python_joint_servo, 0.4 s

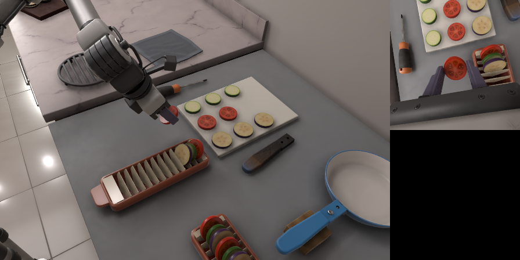R joints -21 107 87 136 106 83 -97, 564 -288 96, 48 -19 -86, -37 -93 0, 45. Torso joints 633. Base. Camera 186 -634 593, 55 38 -74, 60 -80 3
arm.servo_j([-0.373, 1.874, 1.510, 2.380, 1.856, 1.444, -1.697])
arm.gripper.move(0.045)
torso.move(0.633)
base.move(0.000, 0.000, 0.000)

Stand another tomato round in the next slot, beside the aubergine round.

arm.servo_j([-0.343, 1.879, 1.528, 2.396, 1.907, 1.453, -1.750])
arm.gripper.move(0.043)
